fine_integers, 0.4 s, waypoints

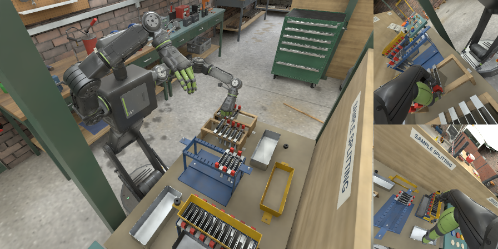R 428 9 624, 0 0 -100, 100 0 0, 96, tips 15 -12 123, 21 106 124, 4 106 125, -13 107 122, -28 104 102. L 380 448 149, 0 1 -100, -11 99 1, 2, tips 15 -34 124, 16 -58 126, 6 -45 66, -10 -41 58, -21 -40 53. Base. Camera 892 -489 1024, -50 55 -67, 77 64 -5
42766,940,62431,22219,22206,-36,9600,1498,-1203,12307,2110,10564,12424,396,10632,12533,-1253,10667,12163,-2814,10436,10223,37988,44794,14921,1706,-31346,-121,226,1500,-3407,12405,1602,-5811,12579,594,-4455,6641,-959,-4109,5776,-2127,-4046,5252,0,0,0

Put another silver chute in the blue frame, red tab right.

42721,905,62447,22227,22214,-20,9600,1492,-1200,12307,2112,10562,12425,393,10631,12533,-1256,10666,12164,-2816,10434,10224,38061,44564,25376,1697,-31345,-95,0,1604,-4509,12117,1777,-4657,12185,594,-4454,6317,-1008,-4206,5636,-2109,-4098,5140,7,-18,-2
